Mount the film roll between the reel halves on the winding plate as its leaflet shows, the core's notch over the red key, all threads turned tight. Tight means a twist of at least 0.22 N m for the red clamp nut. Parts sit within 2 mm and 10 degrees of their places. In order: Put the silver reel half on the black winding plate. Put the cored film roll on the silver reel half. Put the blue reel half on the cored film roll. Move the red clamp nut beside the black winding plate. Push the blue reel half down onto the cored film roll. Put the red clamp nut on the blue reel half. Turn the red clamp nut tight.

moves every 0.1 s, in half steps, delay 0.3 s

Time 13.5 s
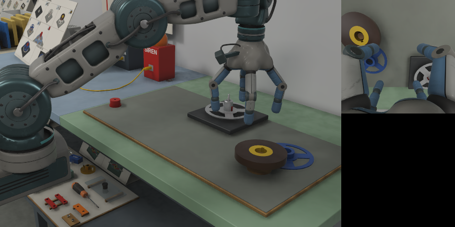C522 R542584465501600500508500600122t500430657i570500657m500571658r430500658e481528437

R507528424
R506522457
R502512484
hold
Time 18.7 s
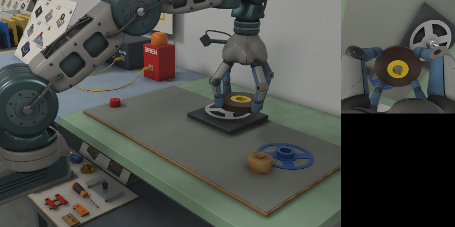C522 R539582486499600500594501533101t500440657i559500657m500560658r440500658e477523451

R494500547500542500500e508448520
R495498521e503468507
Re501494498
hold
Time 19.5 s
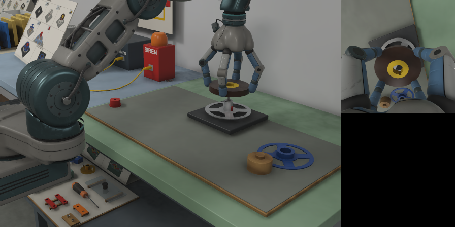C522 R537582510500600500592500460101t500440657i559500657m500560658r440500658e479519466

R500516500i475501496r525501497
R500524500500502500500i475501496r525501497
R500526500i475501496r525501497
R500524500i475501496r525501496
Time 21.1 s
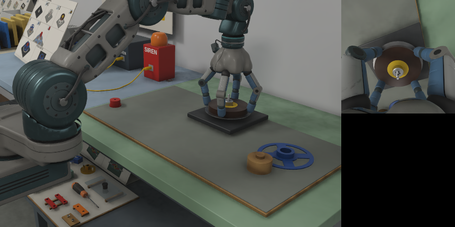C522 R537597510500600500591500459101t500440657i559500657m500560658r440500658e480522467

R500502500t500512499i481501498m500482498r519502498
Rt500504500i493501500m500494500r506501500
R500498500t500499500i501500500m500501500r499500500e500508497
R500482500t500497500i503500500m500503500r497500500
R501464496t500495500i505500500m500505500r495500500
R507444483500504500500t500493500i507500500m500507500r493500500
R519436460500508500500t500495500i505500500m500505500r496500500
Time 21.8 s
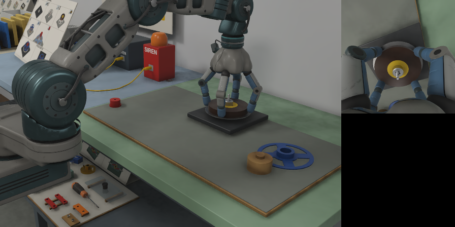C522 R537596510500600500591500459104t500438657i561500658m500561658r438500658e480523466

R535450427500514500500t500498500
R548476399500520500500
R555498385500526500500e522510449
R558510381500526500500e524516449
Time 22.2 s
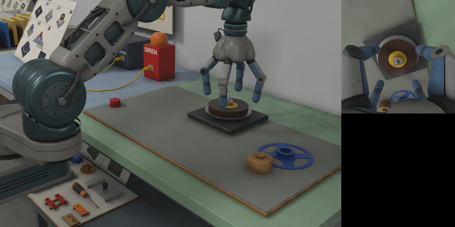C522 R538586506500600500590500456116t500432657i566500658m500567658r433500658e480520464

R555518382500524500500e526520450
R554522386500524500500e531520453
R549534397500526500500e529524459
R541542411498524499500e525526469
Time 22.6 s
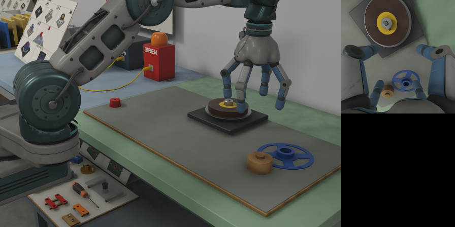C522 R551584480500600500580500440116t500432657i567500658m500567658r433500658e485522451

R531546436498518499500
R519542460498512499500
R509526484498506499500
hold
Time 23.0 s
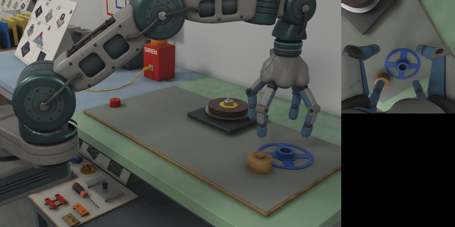C522 R561592460499600500569500427116t500432657i567500658m500567658r433500658e491527444

R500500500
hold
hold
R500510500500502500500t500512500i488500500m500489500r511500500
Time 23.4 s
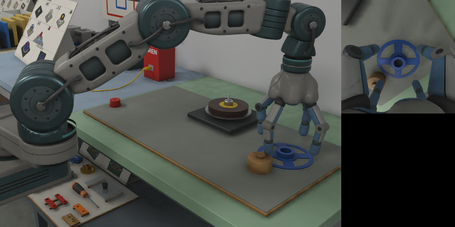C522 R563596456500600500566500425116t500432657i567500658m500567658r433500658e492529443

R500520500
R502528501t500512500i489500500m500489500r512500500
R502538504t500512500i488500500m500488500r513500500
R505542503t500512500i488500500m500488500r514500501
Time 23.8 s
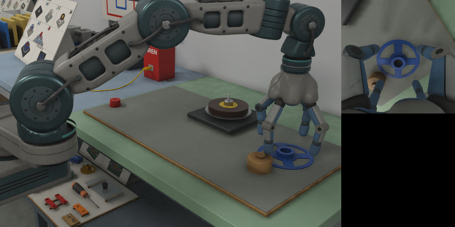C522 R563597456500600500565500424112t500435657i565500658m500566658r434500658e492529443

R505544503t500512500i488500500m500488500
Rt500510500i489500500m500488500r515500502
Rt500505500i494500499m500494499
R507540505t500503500i495500499m500494499
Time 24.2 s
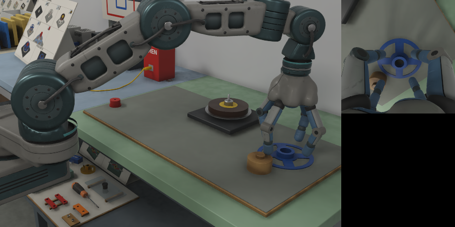C522 R562598455497600497565500424077t500453657i548500658m500549658r437500655e494530446

R506540502507504490500i497500500m500497500
Rr515500502
R504540501r515500502
Rt500502499i497500499m500497499r507500502
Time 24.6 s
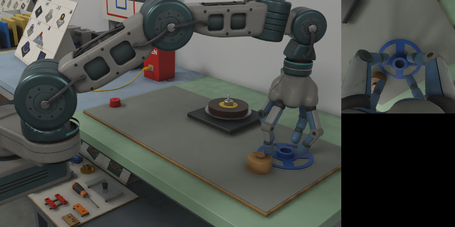C522 R562599456496600497566501425061t500461657i540500657m500540657r436500655e495531446

Rt500508498i489500497m500489497r517500502
R506538492t500513496i481500493m500481493r527500500
Rt500514495i479500492m500479492r534500499
R506536487t500508497i487500495m500487495
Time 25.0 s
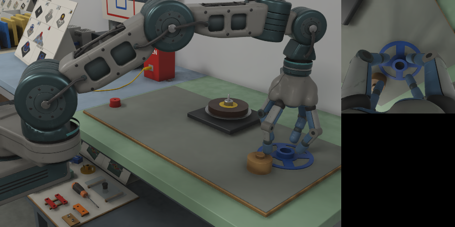C522 R562599457495600497567501426057t500462657i537500657m500538657r433500654e495531447

R509526487t500488504i516500505m500516505r529500504
R513514489r532500503
R514502490t500488504m500518506r535500502
R513492492r540500499
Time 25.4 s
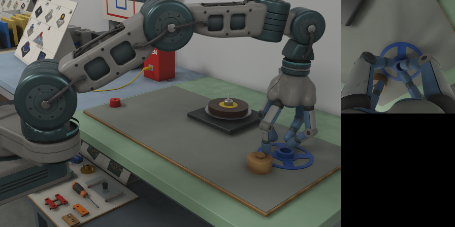C522 R561599457495600497567501426023t500476652i517500650m500518650r437500654e494530447

R515492493i503500501r542500496
Rr507500498
R501496496503502495500r491500500
R501500498r486500501
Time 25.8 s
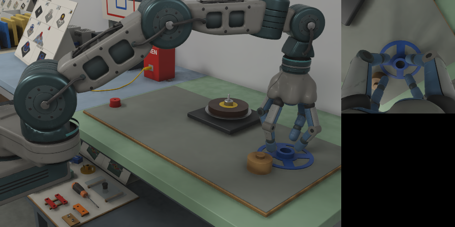C522 R562597457498600498566500425057t500462658i537500657m500538657r467500658e493529445

hold
R500504503
R500514503r498500500
R499522504
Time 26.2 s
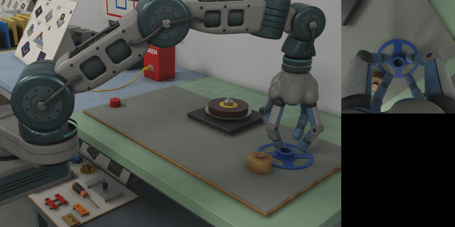C522 R563596456500600500565500424058t500462658i538500657m500538657r465500657e492528443

R500528503e501512498
R500526500e501518496
R501520498e502514497
R500514500e503506500
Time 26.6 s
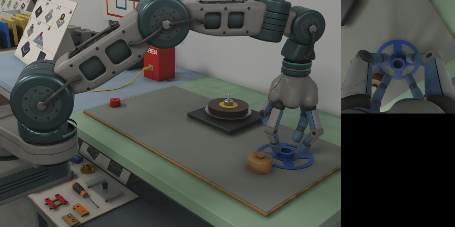C522 R563600456500600500565500424058t500462658i538500657m500538657r462500657e492529443

hold
hold
hold
hold
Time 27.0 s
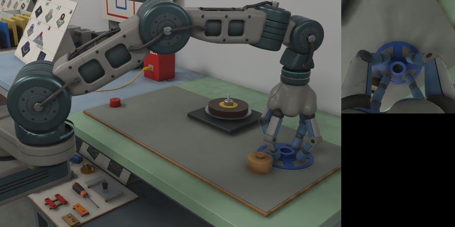C522 R563603456500600500565500424058t500462658i538500657m500538657r462500657e492531443

Rt500503500i498500500m500498500r502500500
Rt500505500i495500500m500495500r505500500
Rt500505500
Rt500505500i495500500m500495500r505500500
Rt500505500i495500500m500495500r505500500
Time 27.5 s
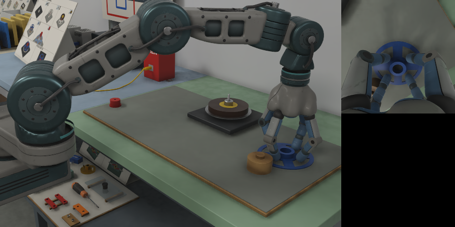C522 R563603456500600500565500424054t500464658i537500657m500537657r463500657e492531442

Rt500505500i495500500m500495500r505500500
Rt500505500i495500500m500495500r505500500
Rt500505500i495500500m500495500r505500500
Rt500501500i495500500m500495500r505500500
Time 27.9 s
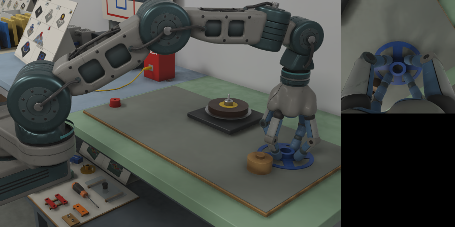C522 R563603456500600500565500424043t500470658i531500657m500531657r469500657e492531442

Rt500502499i498500499m500498499r502500499
Rt500508496i490500495m500489495r511500495
Rt500514494i482500491m500481491r519500491
Rt500516493i477500489m500477489r523500489
R499488502
R498470503
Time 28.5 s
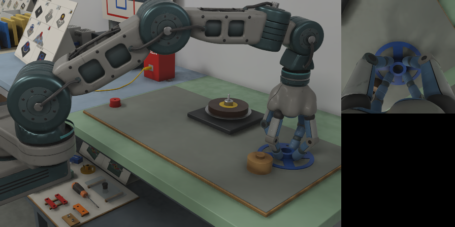C522 R563604456500600500565500424035t500473657i527500657m500528657r472500657e492531442

R494446513
R486430530
R473428559
R460436584
R451452603e470474542
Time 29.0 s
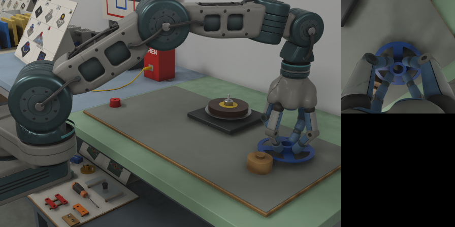C522 R562596458500600500565500424035t500473657i527500657m500527657r472500657e491527444

R447468612e470480545
R444482613e476486547
R445490615
R448498608
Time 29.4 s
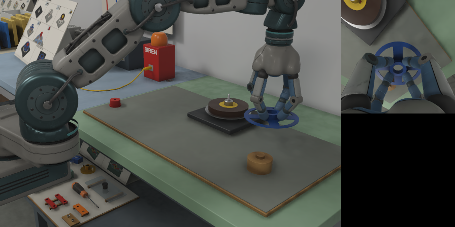C522 R553584476501600500565500424035t500473657i527500657m500527657r472500657e484521452

R452500598
R461500578
R473498559
R483500534
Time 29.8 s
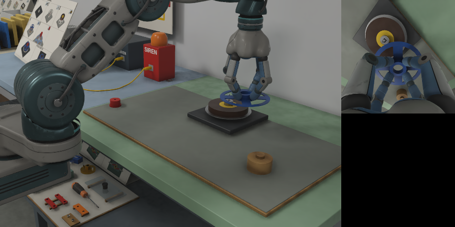C522 R542582499500600500565500424035t500473657i527500657m500527657r472500657e480518463

R493500513
hold
hold
hold
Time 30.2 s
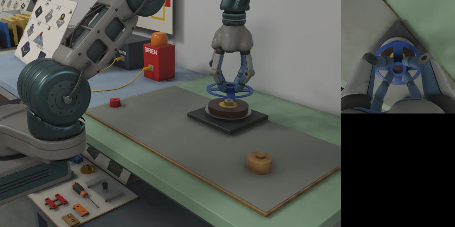C522 R536582510500600500565500424035t500473657i527500657m500527657r472500657e478518467

R502512501
R502524501
R502530501
R500526500
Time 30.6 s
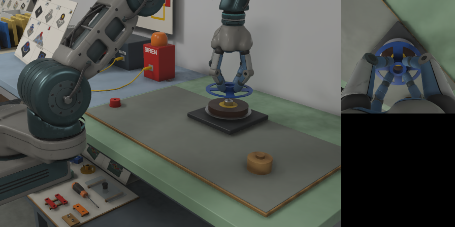C522 R536582510500600500565500424035t500473657i527500657m500527657r472500657e479518467

R500522500e501512498
R500520500
R500518500
R500516500
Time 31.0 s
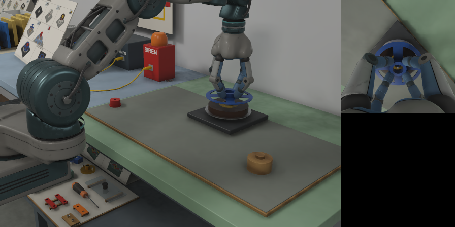C522 R537588510500600500565500424035t500473657i527500657m500527657r472500657e479520467

R500514500
R500510500
hold
hold
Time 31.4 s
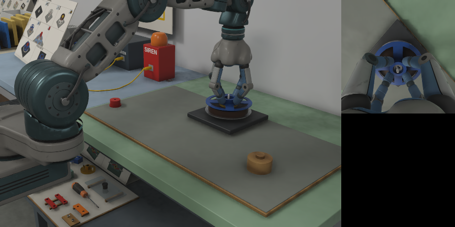C522 R537591510500600500565500424035t500473657i527500657m500527657r472500657e479521467

Rt500511495i483500493m500482492r517500492
R500496500t500504499i494500498m500494498r506500498
R500482500t500499500i501500500m500501500r499500500
R496466502500498500500t500497500i503500500m500503500r497500500
R478448507500488500500t500495500i505500500m500505500r495500500
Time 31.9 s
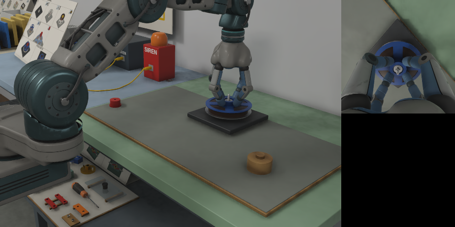C522 R537592510500600500565500424036t500473657i527500657m500528657r472500657e479521467

R454442514500472500500t500489500i511500500m500511500r489500500
R418458525500444500500t500491500i509500500m500509500r491500500
R392484534500418500500m500506500r495500500e438472490
R379500539500400500500e429478489
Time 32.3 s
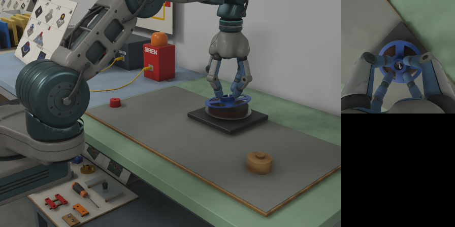C522 R532583511500600500572500430047t500467657i532500657m500533658r467500657e476517466

R374506538499390502500e436478494
R376508539499386502500e439478493
R377510538499386502500e443478494
R377510538499388502500e450482498
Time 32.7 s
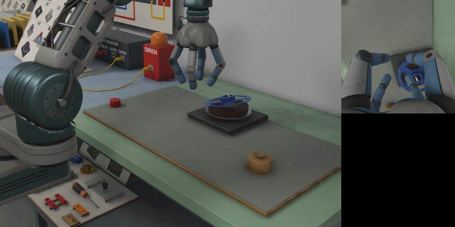C522 R508581519501600500600499492059t500461657i538500657m500539658r462500657e461511463

R377510538499388502500e453486501
R376512539499388502500
R380514537499388502500
R394528535500392503500
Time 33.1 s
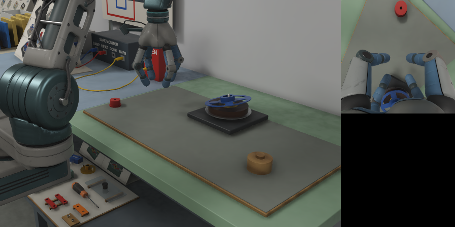C522 R482584527501600500573499568059t500461657i538500657m500539658r462500657e450507463

R413544529500402503500
R441552517500426500500
R470548508500452500500
R489528502500476500500
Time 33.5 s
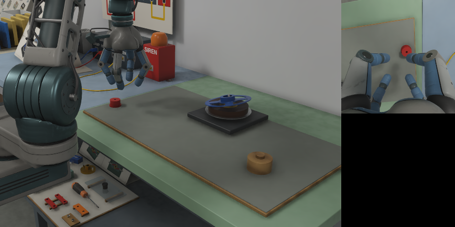C522 R459590534500600500504500600059t500461657i538500657m500539658r462500657e444505466

R497510500
hold
hold
hold
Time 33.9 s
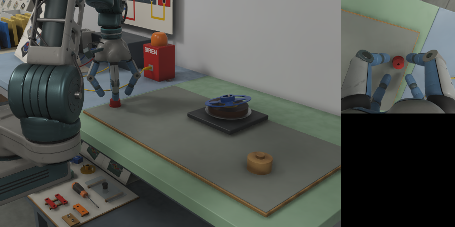C522 R455596535501600500481500598059t500461657i538500657m500539658r462500657e443506468

R502510501t500505500i495500500m500495500r505500500
R502522501
R502530501t500502500i499500500m500498500r501500500
R500528500t500504499i494500498m500493498r507500498
R500522500502500501500t500501500i499500500m500499500r501500500
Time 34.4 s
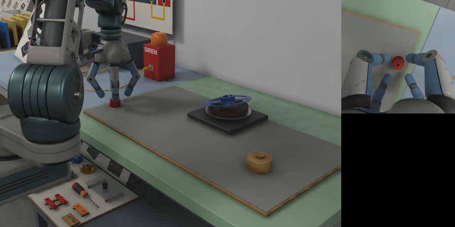C522 R455599535500600500481500598052t500465657i535500657m500536658r465500657e443507469

R500516500t500504499i494500498m500494498r506500498
Rt500506498i491500497m500490497r509500497
Rt500499501i501500501m500501501r498500501
Rt500497501
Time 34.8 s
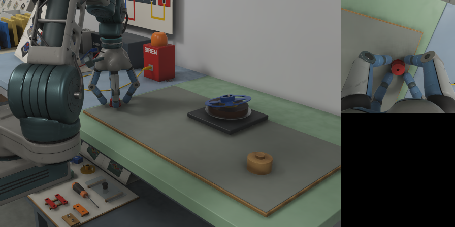C522 R455603535500600500481500598046t500467657i532500657m500532657r468500657e444508470

hold
hold
Rt500504500i496500500m500495500r505500500
Rr505500500
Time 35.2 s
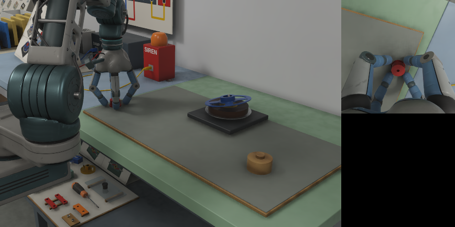C522 R455604535500600500481500598047t500467657i532500657m500532658r467500657e444508470

Rt500504500i495500500m500494500r505500500
Rt500504500i496500500m500495500r505500500
Rt500504500i496500500m500495500r505500500
Rt500504500i496500500m500495500r505500500
Rt500505500i496500500m500495500r505500500
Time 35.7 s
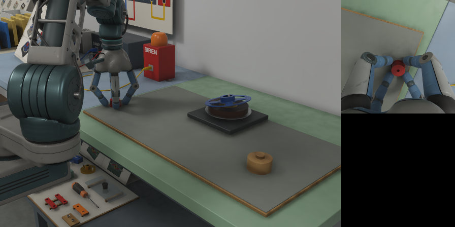C522 R455604535500600500481500598037t500471657i528500657m500527658r472500657e444508470

Rt500504500i496500500m500495500r505500500
Rt500499500i496500500m500499500r502500500
Rt500503499i496500499m500494498r505500498
Rt500509496i488500494m500486493r513500493
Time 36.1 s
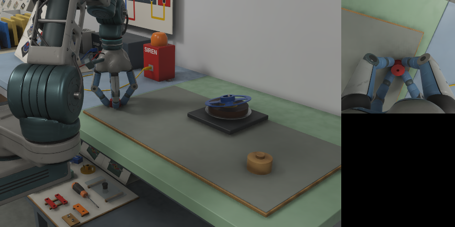C522 R455604535500600500481500598028t500476658i524500657m500522658r477500658e444508470

Rt500515493i480500489m500478488r521500488
R500492500t500515493i478500488m500477487r523500488
R500474500
R510452497500496500500
R526434491500490500500r521500489
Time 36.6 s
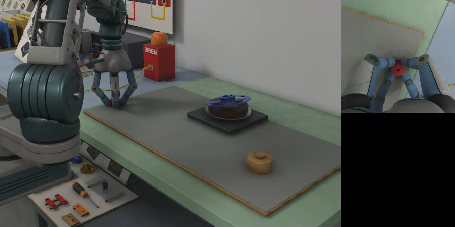C522 R455604535500600500481500598024t500477657i522500657m500520657r479500657e444508470

R553428484500474500500
R582436475500452500500
R603450470498434499500
R613466465498424499500
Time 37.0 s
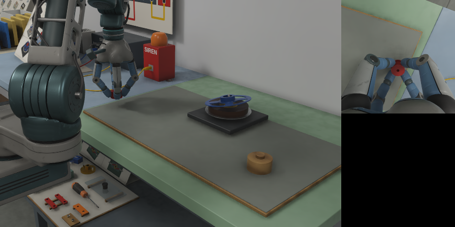C522 R459593534500600501476499597024t500478657i522500657m500520657r479500657e445504466

R617480463498420499500
R621492461498418499500
R621496461500418500500e543520501
R620500463501418498500
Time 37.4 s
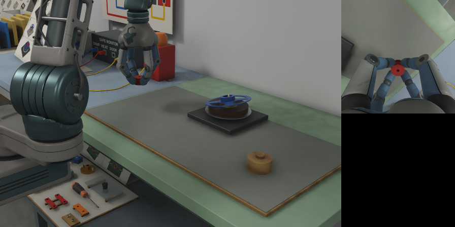C522 R481583527500600500433499575024t500478657i522500657m500520657r479500657e452504463

R621502461500420497500
R622502464500420497500
R616502465501420498500
R605502467501424498500
